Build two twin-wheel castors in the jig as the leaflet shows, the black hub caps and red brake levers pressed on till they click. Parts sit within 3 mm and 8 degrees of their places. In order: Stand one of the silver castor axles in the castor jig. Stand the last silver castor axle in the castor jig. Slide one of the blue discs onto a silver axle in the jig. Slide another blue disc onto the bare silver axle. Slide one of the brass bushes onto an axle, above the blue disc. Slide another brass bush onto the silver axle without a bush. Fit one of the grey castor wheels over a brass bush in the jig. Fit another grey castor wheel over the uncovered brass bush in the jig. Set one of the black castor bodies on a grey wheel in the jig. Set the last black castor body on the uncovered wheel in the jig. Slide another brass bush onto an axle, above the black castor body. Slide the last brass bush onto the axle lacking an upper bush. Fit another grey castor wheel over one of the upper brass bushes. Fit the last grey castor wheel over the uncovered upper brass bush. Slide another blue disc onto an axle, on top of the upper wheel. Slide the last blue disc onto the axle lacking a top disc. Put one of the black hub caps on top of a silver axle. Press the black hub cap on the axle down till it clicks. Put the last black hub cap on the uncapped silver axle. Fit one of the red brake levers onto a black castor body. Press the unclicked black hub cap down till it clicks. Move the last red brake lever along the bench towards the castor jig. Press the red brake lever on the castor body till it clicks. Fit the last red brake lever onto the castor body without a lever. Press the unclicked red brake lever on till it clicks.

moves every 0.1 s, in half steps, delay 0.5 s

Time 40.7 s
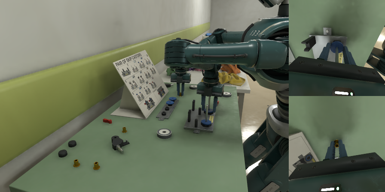C519 R545612553500600500594500465013e609532584 L568608481500600501586500450040e521531425

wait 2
L500490500
Re499500502 L500476500e500478500
R500496500 L500452500
R501488498500504500500 L500424500
R506474483500512500500 L498414499
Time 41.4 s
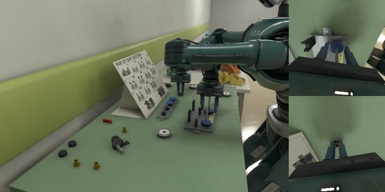C519 R545612553500600500594500465013e609532584 L568608481500600501586500450050e521531426

R512464456500522500500 L497424497498498499500
R520458431500530500500 L482448486497496501500
R525456411498532499500e480480491 L459476465497492501500
R528454400498532499500e469476486 L435498447496490501480
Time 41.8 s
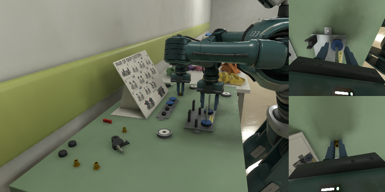C519 R545611553500600500594500465013e609532584 L568603481500600501586500450050e521527425

R530456396500530500500 L418510435496490501500
R530458394500530500500 L408514428495490503500
R530458394500530500500 L407516425497490503500e504504398
R530460394498532499500 L408516428497492503500
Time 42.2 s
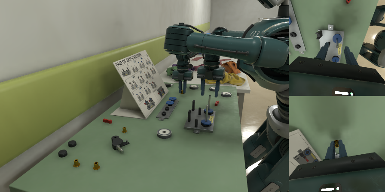C519 R548605545500600501588500452013e609530584 L566588480500600500587500451050e521519421

R532462395498532499500 L408516428497492501500
R532466395500532500500 L410516429496492501500
R531466392500532500500e426468432 L408516428495492503500
R530470396500534500500 L408516428495492503500
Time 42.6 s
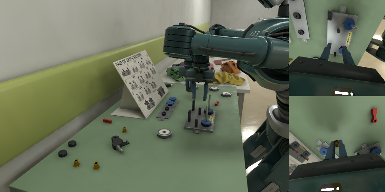C519 R553597527499600500577501436013e601525580 L553588470500600498590500456036e519520402

R526478407500534500500 L408518428497492501500
R520488431498530499500 L408518428497494501500e523506449
R510498461498522499500 L408516428497494503500
R505502485498514499500 L407514430497492503500
